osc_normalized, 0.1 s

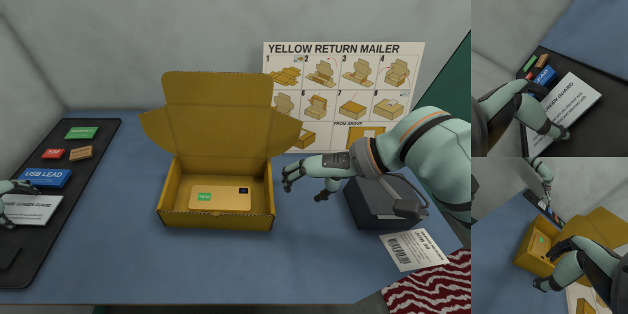R 427 -129 929, 4 13 -99, 34 93 14, 45, tips 12 11 104, 17 68 106, 4 68 105. L 451 504 819, 0 0 -100, -100 5 0, 71, tips 13 2 105, 18 -82 105, 3 -82 105. Base. Head 0 35. Camera 194 1 1285, 67 0 -74, 0 -100 0

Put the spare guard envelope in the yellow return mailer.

[0.000, 0.000, 0.000, 0.000, 0.000, 0.000, -0.11, 0.000, 0.000, 0.000, 0.000, 0.000, 0.000, 0.000, 0.000, 0.000, 0.000, 0.000, 0.061, 0.000, 0.000, 0.000, -0.39, 0.000, 0.000, 0.000, 0.000, 0.000, 0.000, 0.000, 0.000, 0.000, 0.000, 0.000, 0.000, 0.000, 0.000]
